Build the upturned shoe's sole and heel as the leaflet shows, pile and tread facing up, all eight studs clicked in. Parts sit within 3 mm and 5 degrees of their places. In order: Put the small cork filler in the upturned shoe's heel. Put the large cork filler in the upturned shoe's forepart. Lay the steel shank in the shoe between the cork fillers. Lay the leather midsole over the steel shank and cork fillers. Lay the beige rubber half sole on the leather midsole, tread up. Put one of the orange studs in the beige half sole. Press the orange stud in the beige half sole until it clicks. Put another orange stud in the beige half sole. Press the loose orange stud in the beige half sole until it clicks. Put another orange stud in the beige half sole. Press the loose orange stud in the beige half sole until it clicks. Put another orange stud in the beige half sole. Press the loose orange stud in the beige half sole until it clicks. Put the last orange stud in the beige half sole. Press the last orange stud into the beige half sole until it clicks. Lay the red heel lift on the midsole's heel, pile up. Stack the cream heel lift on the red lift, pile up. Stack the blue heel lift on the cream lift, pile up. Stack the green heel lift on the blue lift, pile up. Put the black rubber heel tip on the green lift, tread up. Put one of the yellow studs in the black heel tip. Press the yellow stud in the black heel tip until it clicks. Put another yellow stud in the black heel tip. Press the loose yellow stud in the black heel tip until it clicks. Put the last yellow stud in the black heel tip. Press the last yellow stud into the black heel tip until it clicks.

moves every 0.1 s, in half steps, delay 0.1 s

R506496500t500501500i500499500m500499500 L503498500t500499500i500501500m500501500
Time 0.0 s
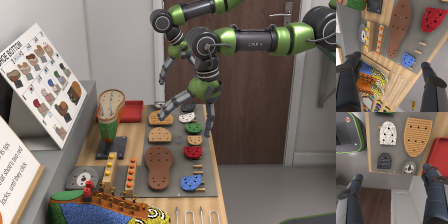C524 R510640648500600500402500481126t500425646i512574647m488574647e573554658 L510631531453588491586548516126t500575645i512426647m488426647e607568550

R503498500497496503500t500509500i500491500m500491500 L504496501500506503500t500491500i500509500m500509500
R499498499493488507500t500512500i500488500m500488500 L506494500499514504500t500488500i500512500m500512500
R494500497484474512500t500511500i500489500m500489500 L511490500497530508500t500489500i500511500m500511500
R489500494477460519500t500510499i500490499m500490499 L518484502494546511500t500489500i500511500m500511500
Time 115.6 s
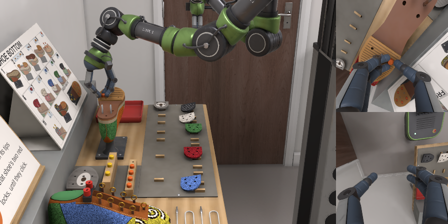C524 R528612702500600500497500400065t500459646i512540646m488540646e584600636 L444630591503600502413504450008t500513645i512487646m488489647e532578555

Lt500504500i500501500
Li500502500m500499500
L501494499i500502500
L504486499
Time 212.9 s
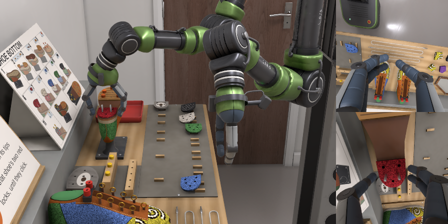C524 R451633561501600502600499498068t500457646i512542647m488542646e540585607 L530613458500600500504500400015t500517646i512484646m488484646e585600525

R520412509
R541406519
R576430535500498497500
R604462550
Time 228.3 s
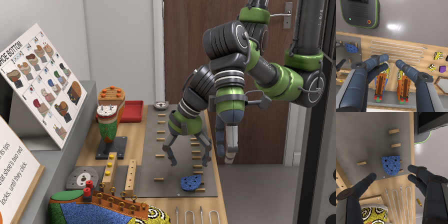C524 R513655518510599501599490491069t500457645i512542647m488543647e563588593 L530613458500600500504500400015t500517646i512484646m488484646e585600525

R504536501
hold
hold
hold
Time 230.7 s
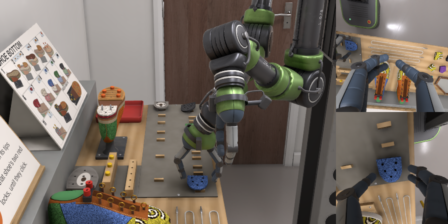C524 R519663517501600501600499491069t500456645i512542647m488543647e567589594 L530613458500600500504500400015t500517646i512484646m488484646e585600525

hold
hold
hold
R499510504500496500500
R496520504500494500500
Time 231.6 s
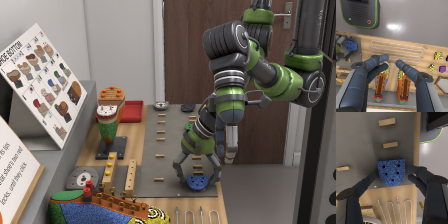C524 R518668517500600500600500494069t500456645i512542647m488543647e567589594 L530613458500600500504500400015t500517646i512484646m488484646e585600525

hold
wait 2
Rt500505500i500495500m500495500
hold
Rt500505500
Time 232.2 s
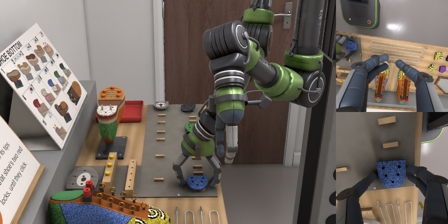C524 R518669517500600500600500494068t500457645i512542647m488542647e567589593 L530613458500600500504500400015t500517646i512484646m488484646e585600525

Rt500505500i500495500m500495500
Rt500505500i500495500m500495500
Rt500505500i500495500m500495500
Rt500499500i500500499m500495500
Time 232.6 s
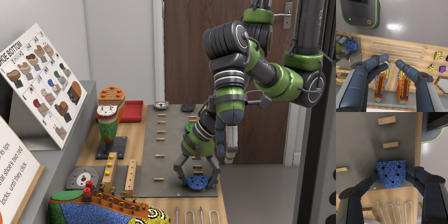C524 R518669517500600500600500494056t500463645i512536647m488536647e567589593 L530613458500600500504500400015t500517646i512484646m488484646e585600525

Rt500499500m500499500
Rt500504499i500497499m500498499
Rt500507499i500496499m500498499
R501484501i500496500
R500460503t500505500i500496500m500497500
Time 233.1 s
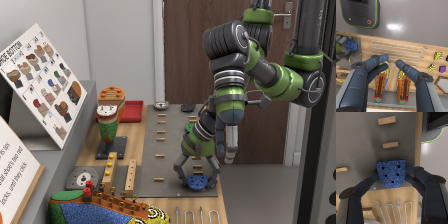C524 R518669517500600500600500494054t500464645i512536646m488534647e567589593 L530613458500600500504500400015t500517646i512484646m488484646e585600525

R491434511t500504500
R478414526500498500500i500495500
R461404546
R444402566
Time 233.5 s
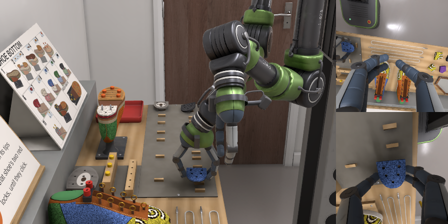C524 R517661518500600500600500495053t500465645i512536647m488534647e568590596 L530613458500600500504500400015t500517646i512484646m488484646e585600525

R432404577500496500500
R425406584
R424406585
R422406584501496501500
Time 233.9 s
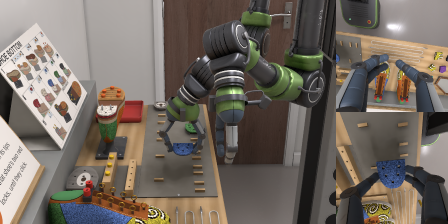C524 R507645529500600500600500496053t500464645i512535647m488534647e566593604 L530613458500600500504500400015t500517646i512484646m488484646e585600525

R421408585
R417412583503496500500
R408422580
R395438576
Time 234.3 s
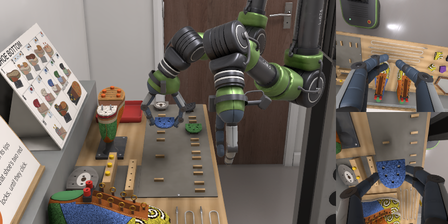C524 R494631542500600500600500498053t500464645i512535647m488534647e563594608 L530613458500600500504500400015t500517646i512484646m488484646e585600525

R384460570500498500500
R373480561
R367494556
R366502549
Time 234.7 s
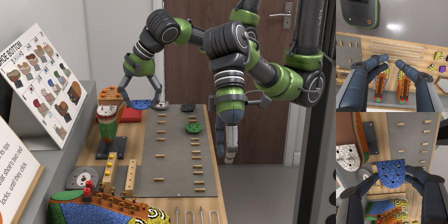C524 R476623553501600500600499499053t500464645i512535647m488534647e554592608 L530613458500600500504500400015t500517646i512484646m488484646e585600525

R380506543500498503500
R403506535
R435504524
R464500515
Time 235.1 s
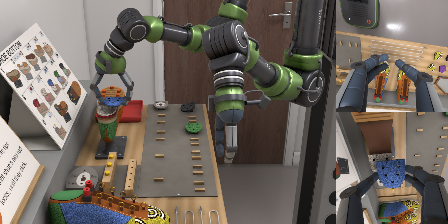C524 R455624560501600501600499500053t500464645i512535647m488534647e543586607 L530613458500600500504500400015t500517646i512484646m488484646e585600525

hold
hold
hold
hold
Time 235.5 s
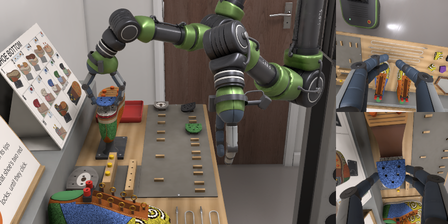C524 R451624561500600500600500500053t500464645i512535647m488534647e540585607 L530613458500600500504500400015t500517646i512484646m488484646e585600525

R504500501501502499500
R504502501504502499500
R503502500504502499500
R501504501504502499500
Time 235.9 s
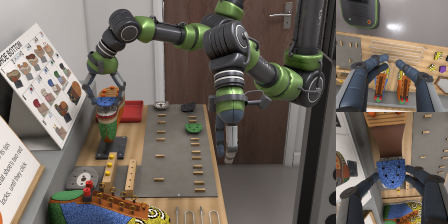C524 R451625561500600502600500500053t500464645i512535647m488534647e540585607 L530613458500600500504500400015t500517646i512484646m488484646e585600525

R501504501
R503508503
R503508503
R503510503
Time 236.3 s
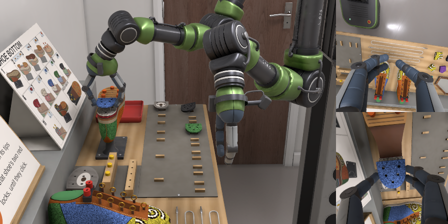C524 R451626561501600503600499499053t500464645i512535647m488534647e539584606 L530613458500600500504500400015t500517646i512484646m488484646e585600525

hold
R503506503
hold
hold
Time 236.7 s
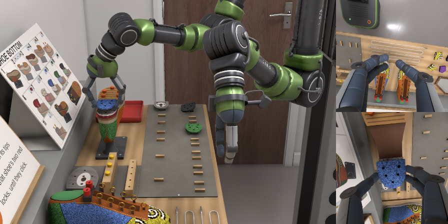C524 R451627561501600503600499499053t500464645i512535647m488534647e540584606 L530613458500600500504500400015t500517646i512484646m488484646e585600525

R503502503
hold
hold
hold
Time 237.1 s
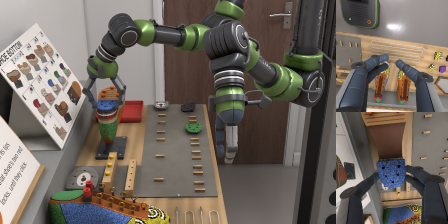C524 R451627561501600503600499499053t500464645i512535647m488534647e540584606 L530613458500600500504500400015t500517646i512484646m488484646e585600525

R501510501
R501518501
R501518501
R503510503
hold
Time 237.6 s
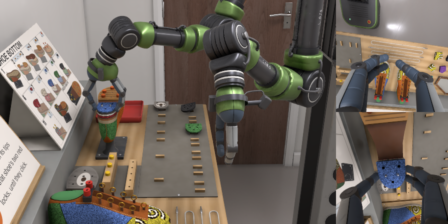C524 R451630561501600503600499499053t500464645i512535647m488534647e540584606 L530613458500600500504500400015t500517646i512484646m488484646e585600525

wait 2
R501498501t500503500i500497500m500498500
Rt500501500i500499500m500499500
Rt500499500i500501500m500501500
Rt500498500i500502500m500502500
Rt500497500i500504500m500504500
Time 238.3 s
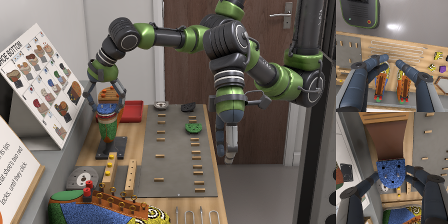C524 R451630561501600503600499499055t500464646i512536647m488534647e540584607 L530613458500600500504500400015t500517646i512484646m488484646e585600525

Rt500496500i500505500m500505500
Rt500494500i500505500m500507500
hold
hold
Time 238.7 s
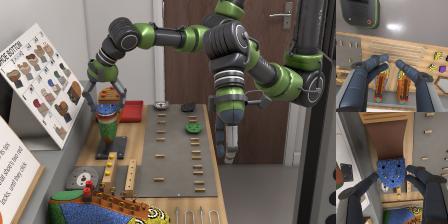C524 R451630561501600503600499499063t500459646i512540647m488539647e540584607 L530613458500600500504500400015t500517646i512484646m488484646e585600525

hold
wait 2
R503492503
R504466501
R513440504
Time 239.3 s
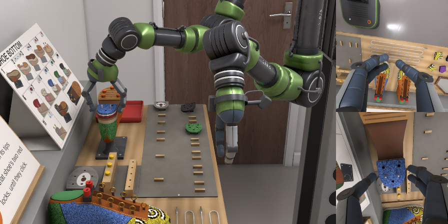C524 R451630561501600503600499499069t500457646i512542647m488542647e540584607 L530613458500600500504500400015t500517646i512484646m488484646e585600525

R545434515
R584448527
R621472539
R638488545
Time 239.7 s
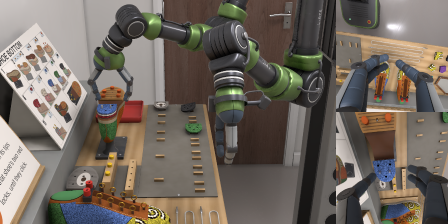C524 R458621564501600503600499499069t500456646i512542647m488542647e543587608 L529613458500600500504500400015t500517646i512484646m488484646e585600525

R643506551499500499500
R640520556
R632536565499500499500
R623550573
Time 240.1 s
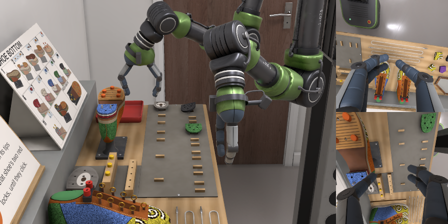C524 R480622571500600502600500499069t500456646i512542647m488542647e560595617 L530613458500600500504500400015t500517646i512484646m488484646e585600525

R613562580
R605570582500498500500
R600576584
R598578587497500500500
